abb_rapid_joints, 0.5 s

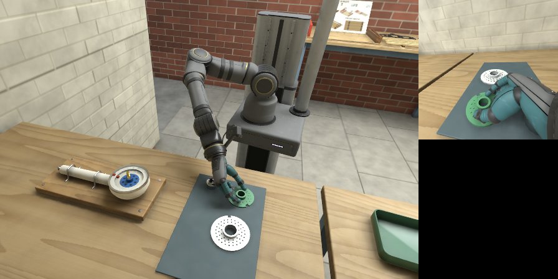R joints 76 76 78 115 -57 16 35, 524 62 19, 2 77 -64, 100 -2 0, 21, tips 14 16 105, 13 62 105, 5 36 62. Torso joints 494. Base. Camera 972 146 518, -75 -30 -59, -39 92 3
MoveAbsJ [76.0,75.6,78.0,115.3,-56.8,15.5,35.4], vmax, fine, tool0;
g_MoveTo 21.1;
Set_thumb [13.7,15.6,104.8];
Set_index [13.1,62.5,105.1];
Set_middle [5.1,36.2,62.1];
Set_torso [493.7];
Set_base [0.0,0.0,0.0];

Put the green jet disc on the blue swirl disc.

MoveAbsJ [75.9,75.5,77.9,115.3,-56.8,15.4,35.4], vmax, fine, tool0;
g_MoveTo 11.3;
Set_thumb [12.5,20.6,104.4];
Set_index [12.1,53.9,105.7];
Set_middle [4.8,36.3,61.8];
